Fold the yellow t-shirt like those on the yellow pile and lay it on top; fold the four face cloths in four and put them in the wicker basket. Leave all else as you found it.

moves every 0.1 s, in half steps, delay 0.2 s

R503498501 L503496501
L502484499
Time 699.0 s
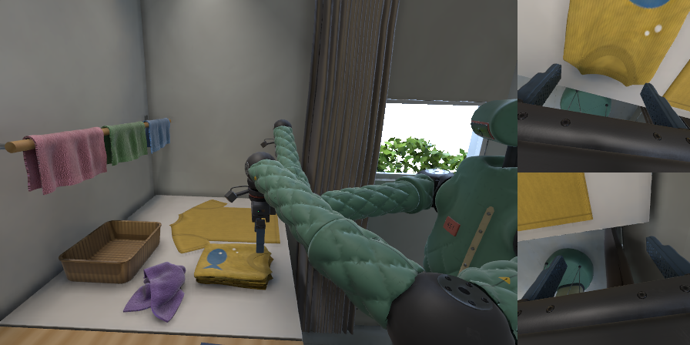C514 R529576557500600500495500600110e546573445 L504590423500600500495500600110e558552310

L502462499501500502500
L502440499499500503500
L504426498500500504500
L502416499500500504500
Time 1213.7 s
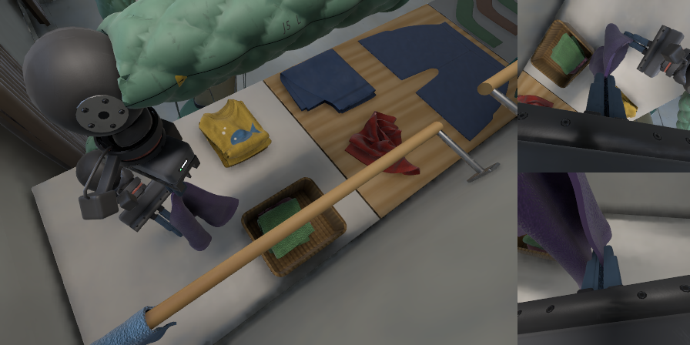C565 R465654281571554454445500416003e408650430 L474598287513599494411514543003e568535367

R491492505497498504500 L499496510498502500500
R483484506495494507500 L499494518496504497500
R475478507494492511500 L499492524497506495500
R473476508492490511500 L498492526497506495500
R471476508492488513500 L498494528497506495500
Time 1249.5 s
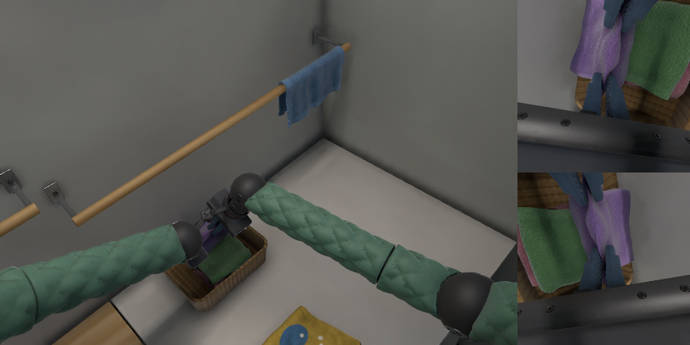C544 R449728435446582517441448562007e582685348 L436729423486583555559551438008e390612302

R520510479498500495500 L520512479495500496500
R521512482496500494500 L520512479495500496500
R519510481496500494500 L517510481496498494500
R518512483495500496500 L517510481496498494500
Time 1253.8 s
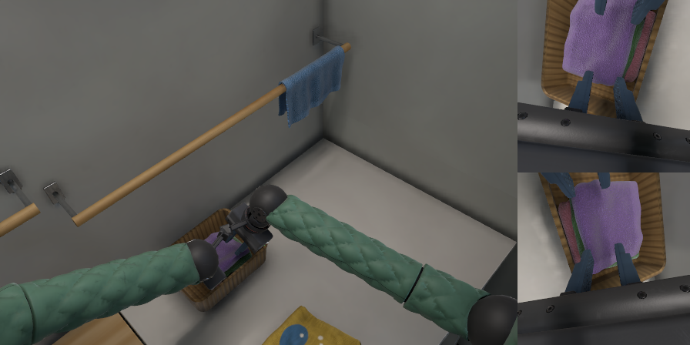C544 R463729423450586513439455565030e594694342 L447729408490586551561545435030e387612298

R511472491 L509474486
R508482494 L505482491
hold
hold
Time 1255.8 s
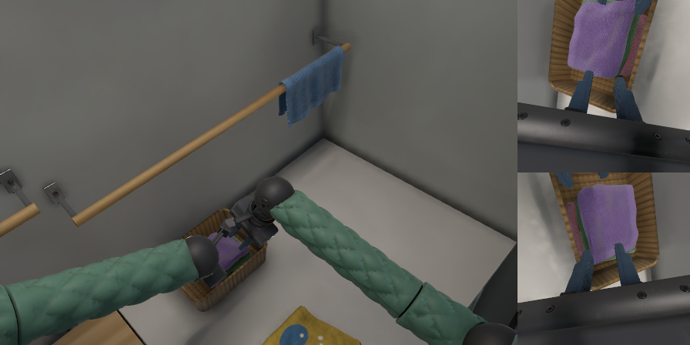C544 R467720421450586513439454565030e590699332 L450721405490586551561546435030e386608296

R535462514504502499500 L535464510501498504500
R535460514507502498505 L534462512501498504500e516488535
R538458517507504498500 L533458514501498504500
R540456518507504498500 L537456515500498506503
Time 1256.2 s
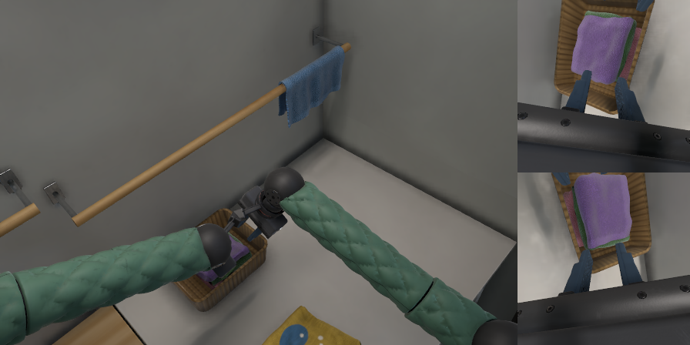C544 R473715424451585517440453564033e593699333 L455715407487585550561547436034e387607299

R542454519506504500500e511492518 L541456516500498506500
R545454522507502498503e511490518 L540454518500498506500
R547454524507504498500 L540452520500498506500
R546450526507504498500 L542452521500498506504
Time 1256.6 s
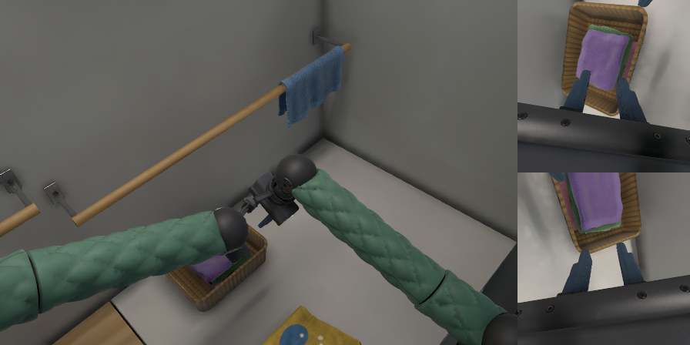C544 R480706428452585522441450563035e598699336 L462707411483585550560549437037e390604305

R547450529507504498500 L543450523500498506500
R547450531509504499504 L542450525500498506500
R548450533509504499500 L543448529502496507500e533482551
R545450534509504499500 L543450529502496507503e535480552
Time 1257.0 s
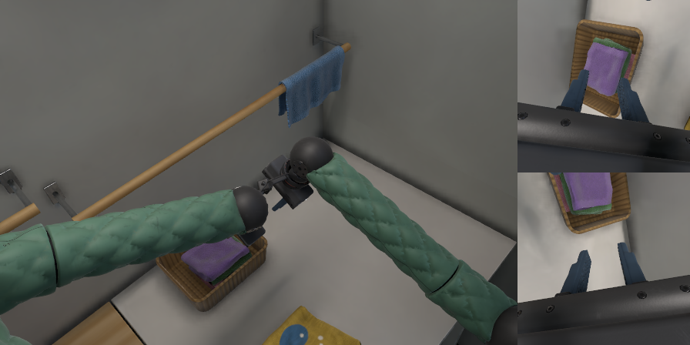C544 R490697433454585527441448562038e603698339 L470698415479584550559552438041e394601313

R545448541507504498500 L542450533500498506500e539480553
R545450543507504498503 L538450536500498506500
R544448545507504498500 L540448539501498504500
R546448545507504498500 L540448539501498503503
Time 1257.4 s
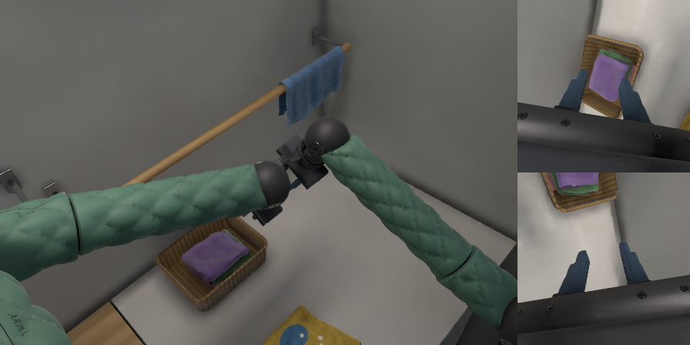C544 R499687441456583534443445561042e607695345 L478688422474583550558555439044e400596322

R545446547505504498500e504470537 L541446541501500503500
R546446550505504498503 L542446544501500503500
R546446552505504498500 L541446546501500503500
R548446552507504498500 L541446548503500503503e544478545
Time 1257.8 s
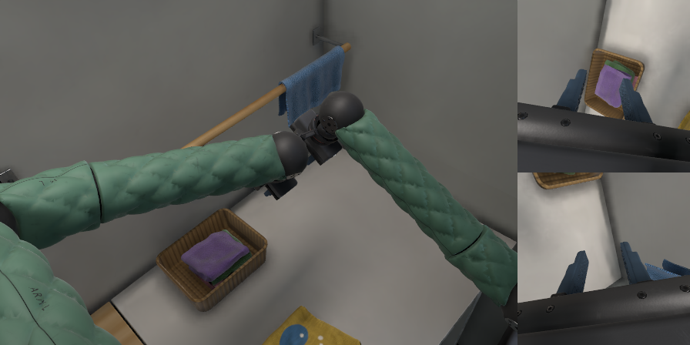C544 R509676453459582539444443560048e612689353 L487677432471582550557556440047e409591332

R545446553507504498500 L541446548
R547448554505504498503 L540446550
R547450554505504498500 L540448550501498503500
R545452553505504498500 L539452547501500503503
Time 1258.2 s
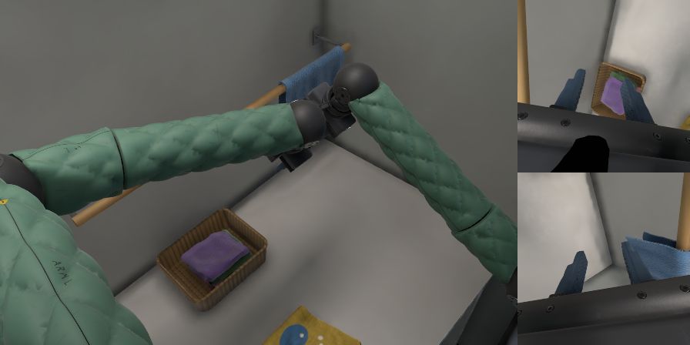C544 R517667463461581543444442559048e614685359 L494668441470581551556558441050e415587338

R543454553505504498500e502460532 L539454547501500503500
R541456552506504500503 L536456548
R540462550506504500500 L537462546503500503500
R540466551505504498500 L533466545503500503503
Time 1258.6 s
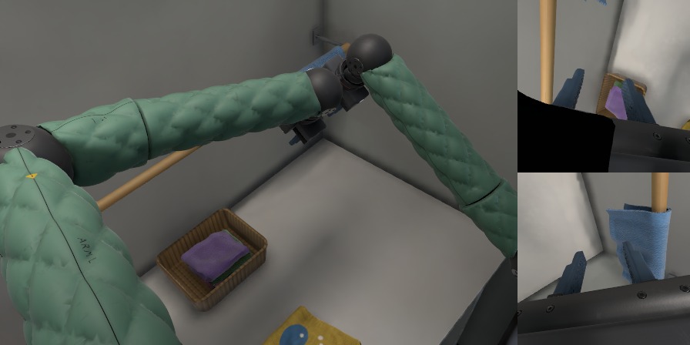C544 R527657476464580547445441559054e618676367 L503657453469580551555559441053e426582347

R536468550505502498500 L533468545
R533474545505502498500 L528472543e550496532
R530478542 L524478540502500501500
R526478543503502499500 L523478539
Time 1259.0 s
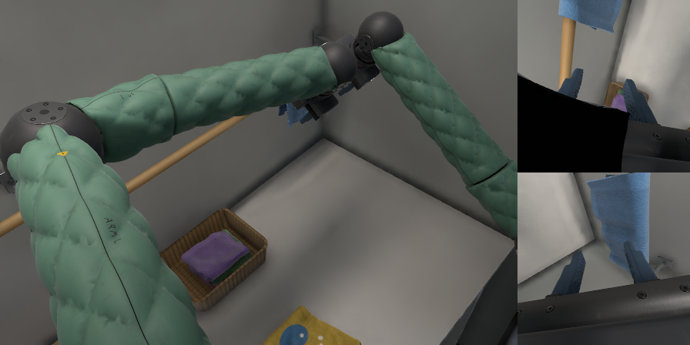C544 R533651486465579550445439558054e620671371 L508651462468579552554560442056e432580352

R518482546 L514484539
R511486548 L507486542
R503484552 L498488548
R500488551501502498500 L497488547500500500500
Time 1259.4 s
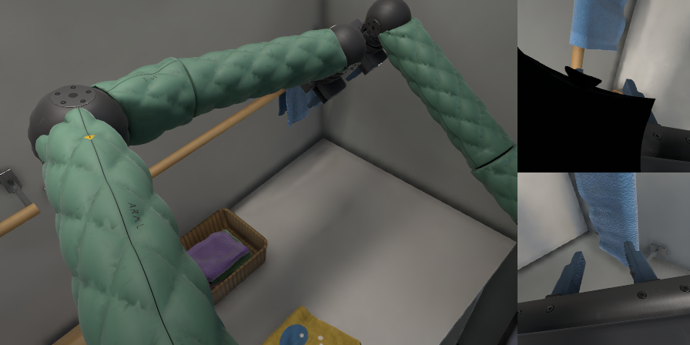C544 R538648495467579552445439557054e621665376 L513648471467579552554561442056e440579356

R497488547e462452529 L493488544
R495490547 L494490542499500497500e542516521
R495490540500500500500 L493492538e542516521
R497490535 L493492532e542514521
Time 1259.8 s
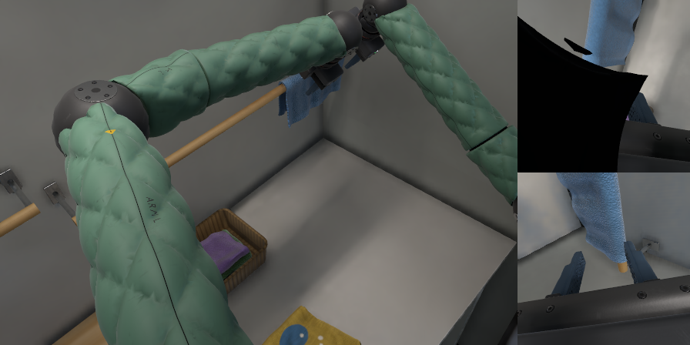C544 R539646507468579552445440558054e618657381 L512646481467579552554561442056e446580359

R497494520500500500500 L496494518e533518515
hold
hold
hold
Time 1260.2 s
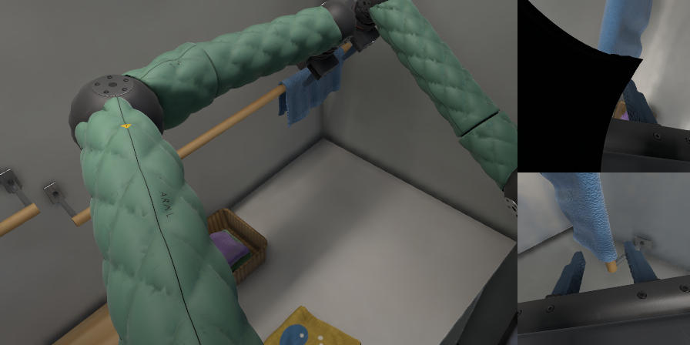C544 R538645515468579552445440558054e614651384 L511645489468580551555560442056e450580361

hold
hold
R499496497
R497496497 L499498497
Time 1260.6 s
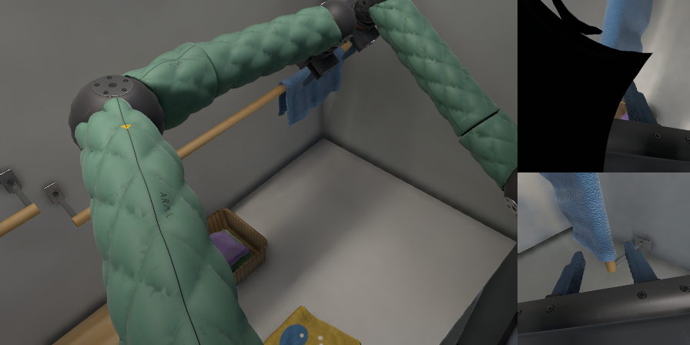C544 R538645514468579552445440558054e614651384 L511645488468579552555560442056e449580361

hold
hold
hold
R499496497497500497500 L499496497499500497500
R497496501495500496500 L497496501495500496500
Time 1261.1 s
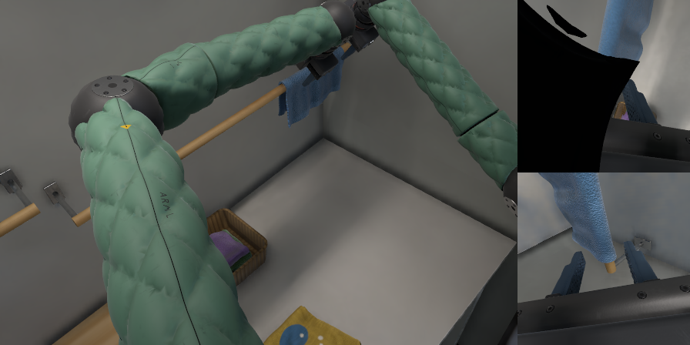C544 R537645514468579552445440558054e614651384 L511645489468580552555560442056e449580361

R495498502494500494500 L497498503494500494500
R494502504492500493500 L498500506494500494500
R492502506491500490500 L496502507492500493500
R492504506491500490500 L496502507491500490497
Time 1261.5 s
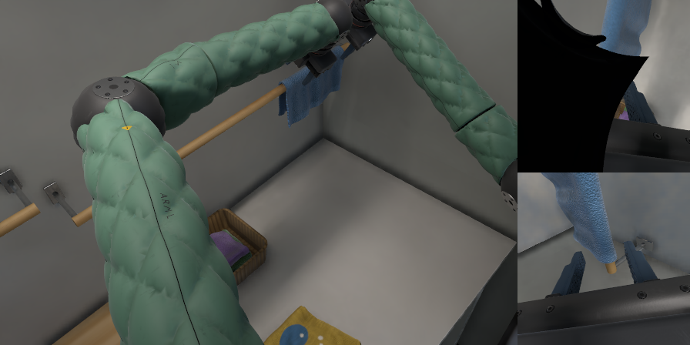C544 R537646515471582549443444560054e613649385 L510646489471582549557556440056e450580362

R492506506491500490500 L494504506491500490500
R494506506489500490500 L496508507491500490500
R494510506489500490500 L496510507491500490500
R496512507489500490500 L495510509491500490500
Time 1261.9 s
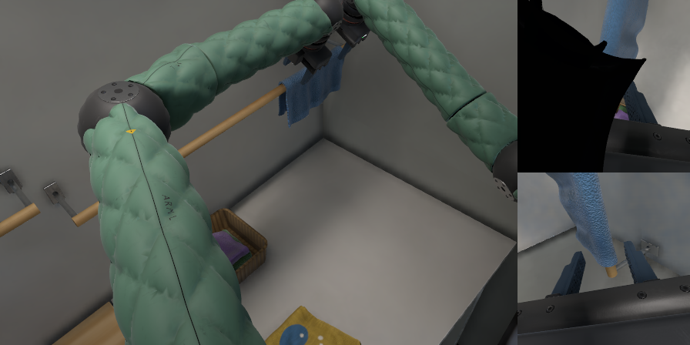C544 R535647517476587543440452564054e608642388 L509647492476587543560548436056e451582362

R494516506489500488500 L495510509489500490500
R494514506491500490500 L497512509491500490500
R496520505492500493500 L497516509491500490497
R498524506494500494497 L496520507492500493500
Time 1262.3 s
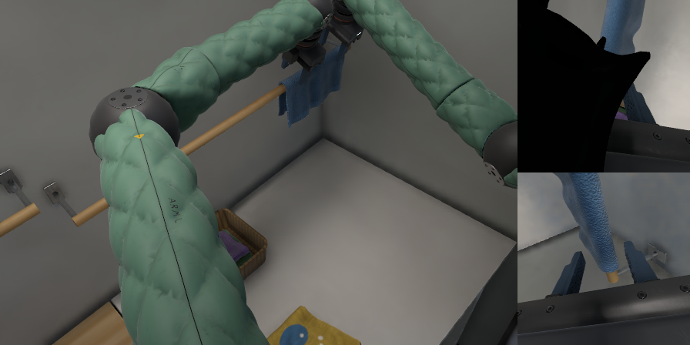C544 R534651520484592535436464568054e602632391 L508650495483592536563538433053e454587364

R496530505496500494496 L496520507494500494497
R497528503497500497500 L496524507496500494500
R499528502497500497500 L496526505495500496497e553528518
R501522503497500497500 L499522504497500497500
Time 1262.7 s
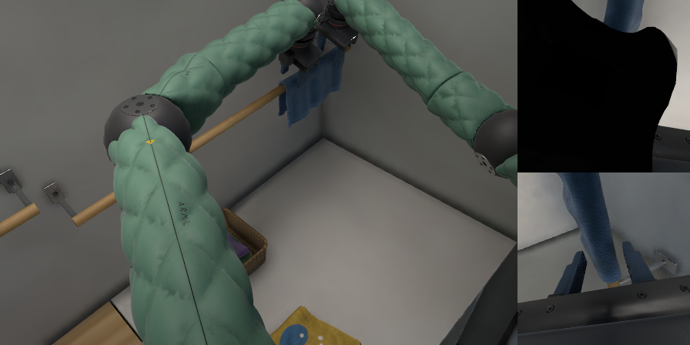C544 R533657522487594531435468569050e598629392 L507655497487594531565532431047e456590364

R500512500 L499508502
hold
hold
R502492494500500500497 L501494496500500500497
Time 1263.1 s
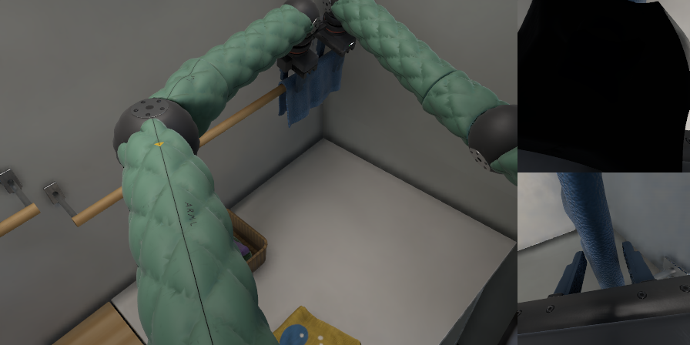C544 R533662523489595529434471569050e596626392 L507659498489595529566529430044e458592365

R502494494500500500496
L501496498500500500497
hold
R502496494500500500497 L501496498500500500497
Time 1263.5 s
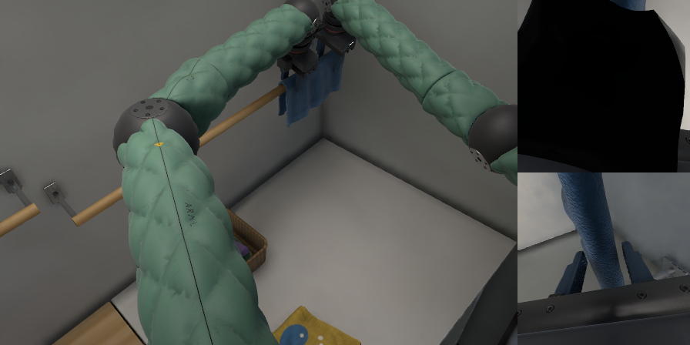C544 R533662523489595529434471569046e595626392 L507659498489595529566529430038e459592365

L501496496
R502494494499500502497 L501496496500500500497
hold
R502494494500500500497 L499494496500500500497
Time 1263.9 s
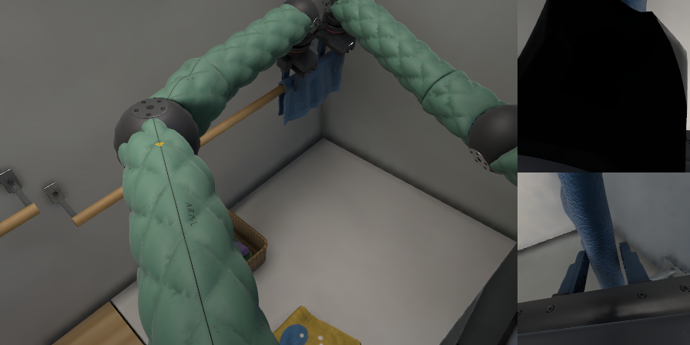C544 R533662523489595529434471569040e596626392 L507659498489595529566529430032e459592365

hold
R499496496502500501497 L499496497502498501497
hold
R502496494500500500497
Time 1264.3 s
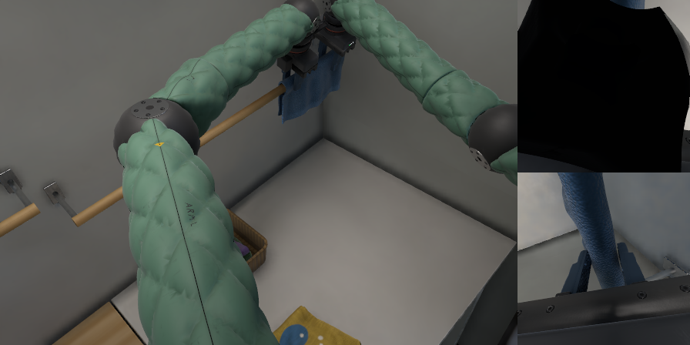C544 R533662523489595529434471569035e595626392 L507659498489595529566528430028e459592365

hold
R502496494500500500497
hold
R503496492500500500497
